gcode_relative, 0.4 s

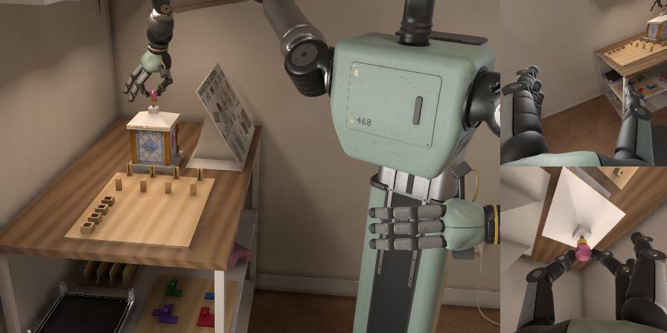R 64 -819 1072, -8 -30 -95, 93 -37 4, 18, tips 0 -19 144, 23 77 145, 0 17 146, -23 78 145. L 441 143 1118, 34 -92 -17, -90 -27 -35, 126, tips 0 76 145, 23 -74 147, 0 -74 147, -23 -74 147. Base. Camera 1161 422 1536, -73 -56 -40, -62 79 2

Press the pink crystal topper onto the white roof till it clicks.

T1 G91 G1 X-1.7 Y-1.2 Z-5.0 A-0.6 B-1.1 C0.0 S3.6
T2 G91 G1 X-0.3 Y0.1 Z0.1
